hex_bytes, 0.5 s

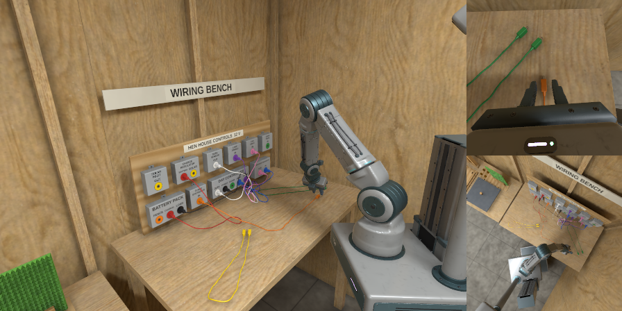R 412 618 1227, 35 82 45, 78 1 -62, 31. Base. Camera 658, -2 31 95, 100 5 0

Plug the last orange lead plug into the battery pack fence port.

7AF7FC8797D9800834B88800800800
